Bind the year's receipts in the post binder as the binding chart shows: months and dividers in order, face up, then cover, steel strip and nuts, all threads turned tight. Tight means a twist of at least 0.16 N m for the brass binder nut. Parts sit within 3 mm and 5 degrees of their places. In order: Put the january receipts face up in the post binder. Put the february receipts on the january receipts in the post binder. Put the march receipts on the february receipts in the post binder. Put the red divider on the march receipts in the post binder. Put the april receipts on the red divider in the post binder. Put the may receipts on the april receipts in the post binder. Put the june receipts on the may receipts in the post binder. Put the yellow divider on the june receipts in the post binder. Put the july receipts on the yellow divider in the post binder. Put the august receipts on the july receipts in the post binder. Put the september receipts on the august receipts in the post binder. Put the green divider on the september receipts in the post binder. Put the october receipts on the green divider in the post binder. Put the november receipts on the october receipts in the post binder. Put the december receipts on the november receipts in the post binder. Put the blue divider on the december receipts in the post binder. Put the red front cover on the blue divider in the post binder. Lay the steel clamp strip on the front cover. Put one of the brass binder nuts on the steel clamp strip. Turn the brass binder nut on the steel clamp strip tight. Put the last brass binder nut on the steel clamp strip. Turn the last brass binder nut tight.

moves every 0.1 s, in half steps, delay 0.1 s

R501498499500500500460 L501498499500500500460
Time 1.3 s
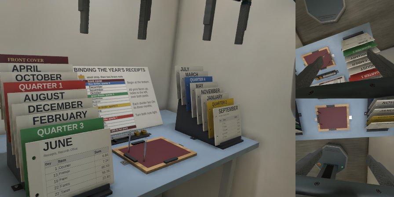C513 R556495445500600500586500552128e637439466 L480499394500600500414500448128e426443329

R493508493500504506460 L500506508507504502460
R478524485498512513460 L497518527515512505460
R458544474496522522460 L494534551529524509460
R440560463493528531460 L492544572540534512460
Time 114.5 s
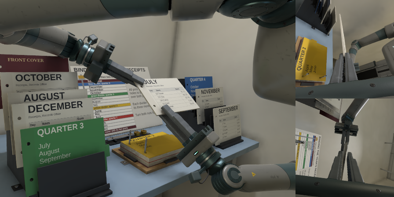C513 R513547434429444543539418458014e644578424 L498533448592539509539418457004e429491359

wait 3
L503498500
R504498502 L504498502
hold
hold
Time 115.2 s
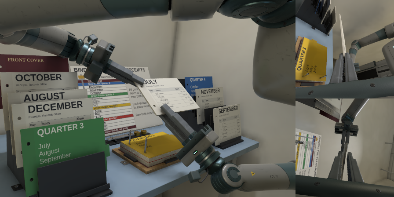C513 R513547434429444543539418458014e644578424 L498533448592539509539418457004e429491359

hold
hold
R503498497500500500486
hold
hold
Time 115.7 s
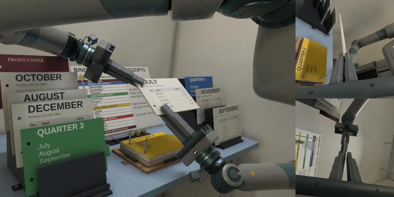C513 R513547434429444543539418458003e644578425 L498533449592538509539418457004e429491359

hold
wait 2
L503498500500498500510
hold
R503498500
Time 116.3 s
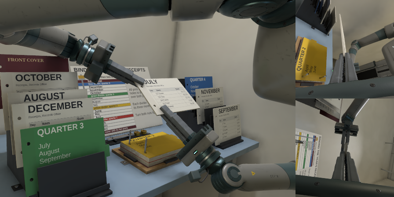C513 R513547434429445543539418458003e644578424 L498533449592538509539418458014e429491359

hold
L492486510
L474468531
R501504501497500497500 L464456543501502501500
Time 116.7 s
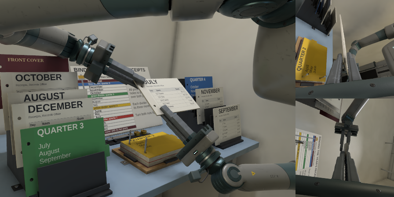C513 R513547434429444543539418458003e644578424 L498532449592538510539418458014e429491359

R500516503491500490500 L465460542501504504500
R497532505481500482500 L483476523501506513500
R495544507474500475500 L507494499503512524500
R495554507469500471500 L529510479507516534500
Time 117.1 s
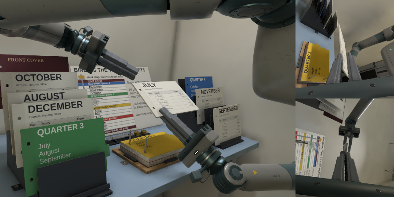C513 R513550435426450546534414462003e646578422 L492526456591540508540419457014e429488365

R495558507466500468500 L543522467508520539500e497460508
R495562510465500467500 L553526460508520539500e497456508
R495562510465500467500 L559530458508522539500e498460510
R495556507468500470500 L563530454506520540500
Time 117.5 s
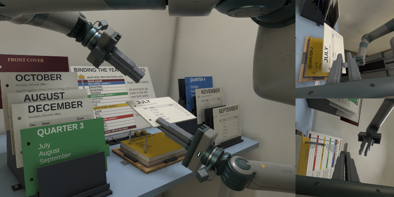C513 R511560436419474553518404480003e651577409 L498529451581558501551430449014e429482367

R498546504472500474500 L566530451508520541500
R500534503478500482500e493490426 L568530450508520541500
L569530451508522539500
R503506500496500496500 L556524461507518532500
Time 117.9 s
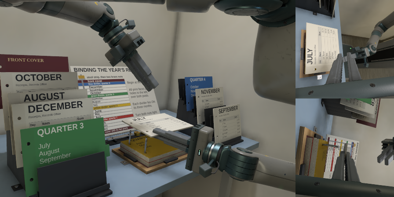C513 R510570437416499555501400499003e651575391 L510536442563578495559448439014e429474372

L535514476
hold
hold
hold
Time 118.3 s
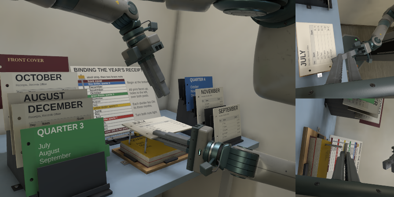C513 R511570438417500555500400500003e651575391 L515538438553584493561456434014e430472375

hold
R501500499 L503498500499500501500
R501502499500502500500 L499496499
R501506499 L475490493501502504500
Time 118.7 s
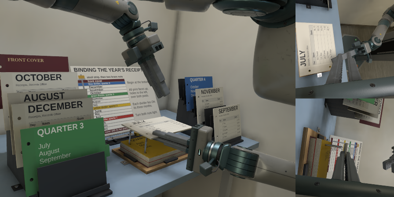C513 R510570437417500555500400500003e651575391 L515538438553584493561456434014e430472375

R501506499 L447482486501502507500
R501510499 L412474477502502511500e486476440
R503514500 L387468470502502514500e487472428
R503518500 L371466468501504516500e489468424
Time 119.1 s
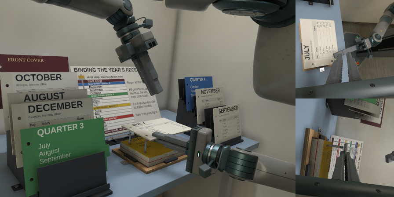C513 R510572437417501556500400500003e651575390 L507536436550586493562459433014e429470369

R503518500 L367468466501504516500e490476423
L364470466501504516500e494476427
L363470464502504517500
L363474464502504517500
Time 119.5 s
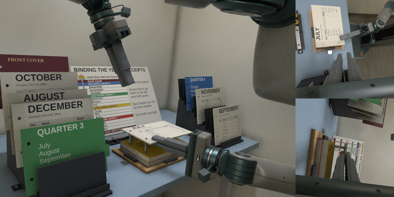C513 R510575437417500556500400500003e651575392 L485531431543590493564465431014e427466356

L363476464501504516500
L363482464501504516500
L364486466502504514500
L378490469501502513500e502492463
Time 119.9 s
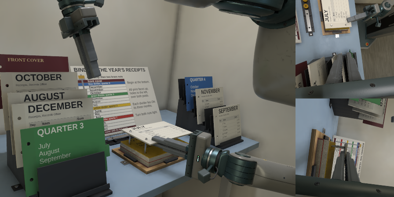C513 R510575437417501556499400500003e651575391 L461527425535593494565471430014e427464345

L401494473501502510500
L439496482
hold
hold
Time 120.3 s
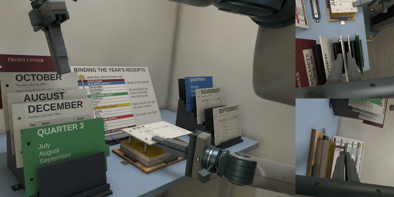C513 R510575437417501556499400500003e651575391 L443526420530595494565475429014e427463339

hold
hold
R503520500 L506512497
R503538500 L507528493
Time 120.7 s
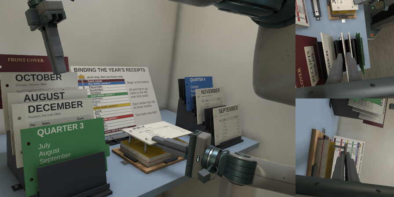C513 R510575437417501556499400500003e651575392 L442526420529595494565476428014e427463339

R503536500 L510546491
R501520499 L512554489
L512554489
L512550489
